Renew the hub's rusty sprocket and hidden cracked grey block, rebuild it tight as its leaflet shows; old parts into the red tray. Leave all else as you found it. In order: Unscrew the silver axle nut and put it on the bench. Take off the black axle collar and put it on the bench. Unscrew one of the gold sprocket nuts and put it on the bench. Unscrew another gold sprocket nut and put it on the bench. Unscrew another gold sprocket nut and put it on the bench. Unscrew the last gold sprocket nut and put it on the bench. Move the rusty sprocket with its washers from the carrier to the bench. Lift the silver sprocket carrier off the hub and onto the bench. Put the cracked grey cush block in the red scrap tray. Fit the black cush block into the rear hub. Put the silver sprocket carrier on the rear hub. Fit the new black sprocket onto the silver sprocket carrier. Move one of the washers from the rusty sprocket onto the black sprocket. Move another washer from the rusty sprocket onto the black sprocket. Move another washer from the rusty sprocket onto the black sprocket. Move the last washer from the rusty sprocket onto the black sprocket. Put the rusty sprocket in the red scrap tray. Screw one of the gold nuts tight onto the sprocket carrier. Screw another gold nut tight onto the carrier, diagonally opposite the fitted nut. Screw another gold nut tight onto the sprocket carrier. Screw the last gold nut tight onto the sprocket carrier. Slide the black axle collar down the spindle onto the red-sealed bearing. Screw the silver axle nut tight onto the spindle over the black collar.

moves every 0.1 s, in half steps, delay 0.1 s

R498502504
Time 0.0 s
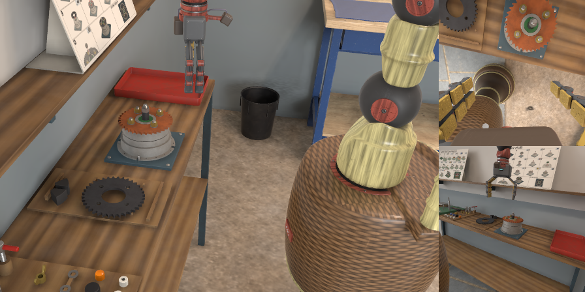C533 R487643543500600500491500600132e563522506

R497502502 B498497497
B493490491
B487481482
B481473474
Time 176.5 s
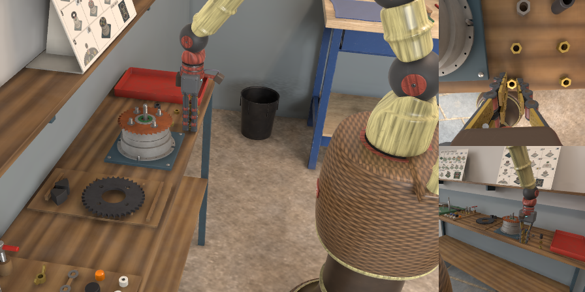C533 R487699585500600500516500599016e547556563

hold
R498504504500500500511
hold
hold
hold
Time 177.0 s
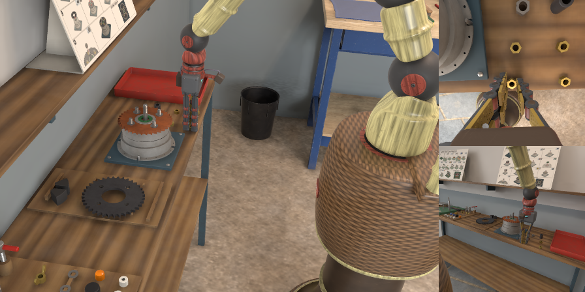C533 R487699585499600500516500599016e547556563

hold
hold
hold
hold
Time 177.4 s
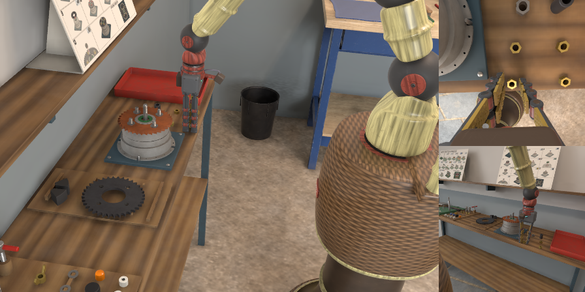C533 R487699585499600500516500599028e547556563

R495500503
R494492501500500500486
R496478500500502500500
R498466497501504502500
R501462486503514512500
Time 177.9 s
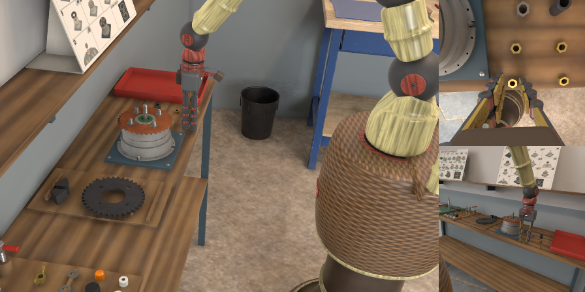C533 R487696585499600501517500599026e549552561

R503462470504526523500
R505466455506540534500
R506470448508542540500
R505478450502534538500
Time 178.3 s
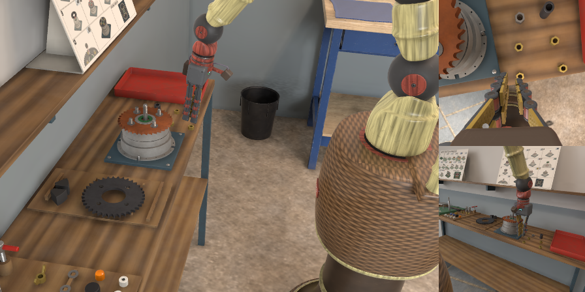C533 R488687577479598508539500592014e562541551

R505484466495530534500
R541532475492530526500
R504492476494520532500
R484462481490514534500
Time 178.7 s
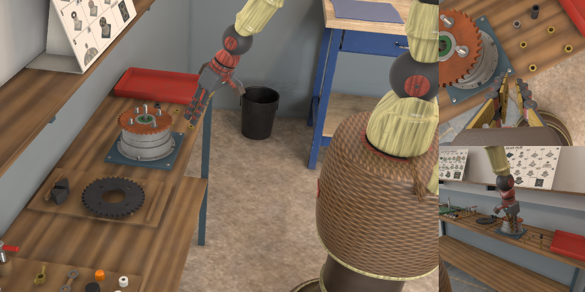C533 R493688565460590516560512579014e570538543

R488458500488512531500
R510496489484510524500
R499492479484510528500
R497488464475520540500
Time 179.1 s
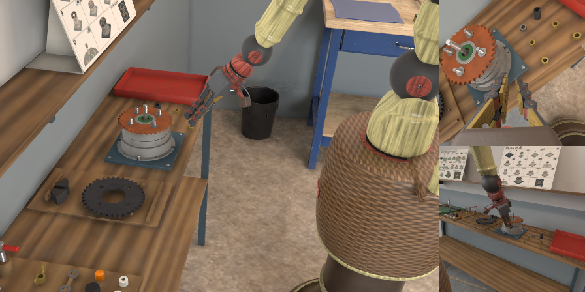C533 R490679560442580517566533567014e577536541

R498486457466530553500e525500457
R493494465464528557500e493518465
R484504484462528558500
R475516494460524557500
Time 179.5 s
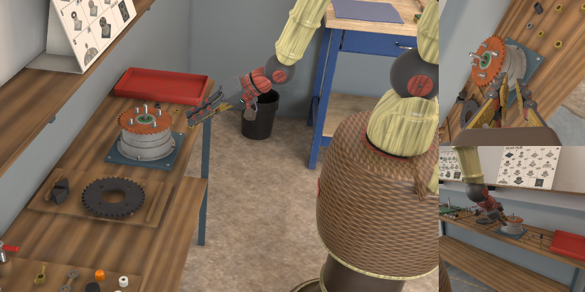C533 R490677552419557516558571540014e573543541

R472518496458520558500
R475520497459514555500
R477518497463510548500
R482516497474504534500
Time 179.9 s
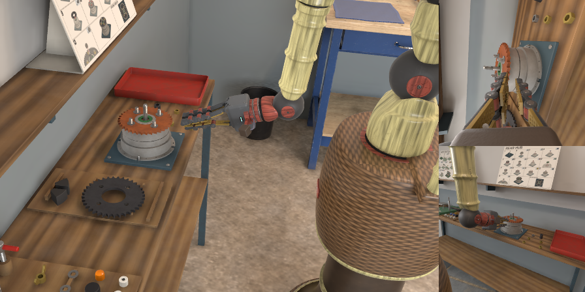C533 R486679551405525517527596508014e561563544

R489512497485502521500
R493508500493500511500
hold
hold
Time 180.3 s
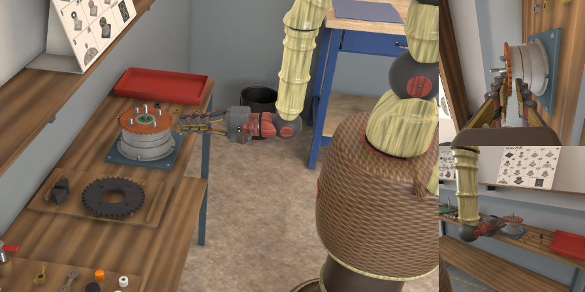C533 R484681550402513517513599498014e558570544

hold
hold
R489504504
R484504508
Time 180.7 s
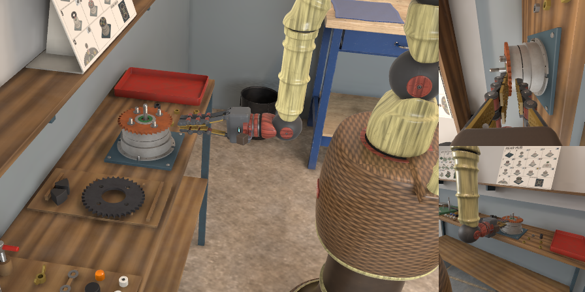C533 R484681550402513516513599498014e558570544

R477506509497500499500
R474506511
R473506509
R474506507
